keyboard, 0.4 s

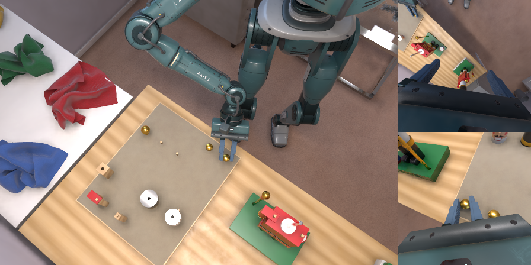R 82 966 266, -7 71 -70, -99 0 10, 22. L 486 452 122, 0 100 0, 99 0 -10, 110. Base. Camera 1767, 0 94 34, 100 0 0

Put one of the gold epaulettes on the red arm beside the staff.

R> d2 r75 s26 x10
